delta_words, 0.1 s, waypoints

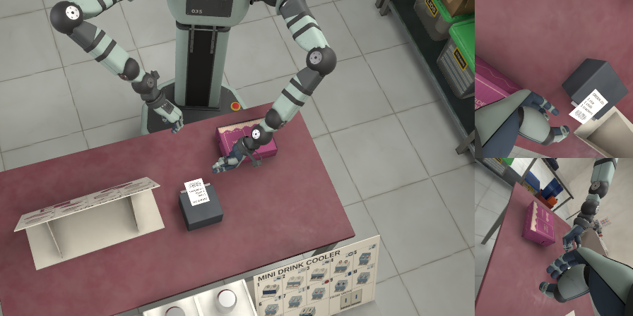R -34 1728 955, -3 100 -8, 93 0 -37, 17, tips 13 24 104, 18 54 105, 4 54 105, -11 56 103. L 117 1765 814, -90 20 -38, -17 -98 -12, 14, tips 13 -21 105, 13 -58 105, 5 -37 62, -8 -34 56. Base. Camera 1876, 10 90 44, 99 -11 0

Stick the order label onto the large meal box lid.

R right 1 close 1t500500500i500501500m500501500r500501500 L left 6 down 1 away 1 tipaway 5 ccw 7 tipleft 4 close 1t500500500i500500500m501500500r500500500 B500500500
